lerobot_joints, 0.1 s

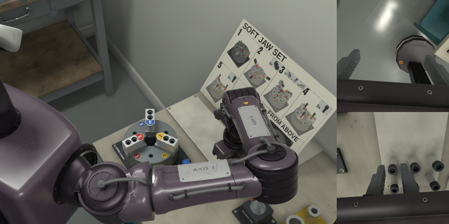R joints 105 57 -125 98 -67 5 66, 475 -330 917, 0 0 -100, 89 -45 0, 26. L joints -25 145 26 89 -78 48 120, 495 346 1214, 0 0 -100, 0 -100 0, 110. Torso joints 777. Base. Camera -191 -500 1973, 55 31 -78, 51 -86 1
{"right_j1.pos": 104.8, "right_j2.pos": 57.0, "right_j3.pos": -124.8, "right_j4.pos": 97.7, "right_j5.pos": -66.8, "right_j6.pos": 4.7, "right_j7.pos": 66.3, "right_grip.pos": 23, "left_j1.pos": -24.7, "left_j2.pos": 145.3, "left_j3.pos": 26.3, "left_j4.pos": 89.4, "left_j5.pos": -77.8, "left_j6.pos": 48.4, "left_j7.pos": 120.4, "left_grip.pos": 100, "t1.pos": 777.2, "forward.pos": 0.0, "left.pos": 0.0, "turn_left.pos": 0.0}

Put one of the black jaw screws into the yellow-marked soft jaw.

{"right_j1.pos": 104.7, "right_j2.pos": 57.0, "right_j3.pos": -124.8, "right_j4.pos": 97.7, "right_j5.pos": -66.8, "right_j6.pos": 4.8, "right_j7.pos": 66.3, "right_grip.pos": 0, "left_j1.pos": -24.7, "left_j2.pos": 145.3, "left_j3.pos": 26.3, "left_j4.pos": 89.4, "left_j5.pos": -77.8, "left_j6.pos": 48.4, "left_j7.pos": 120.4, "left_grip.pos": 100, "t1.pos": 777.2, "forward.pos": 0.0, "left.pos": 0.0, "turn_left.pos": 0.0}
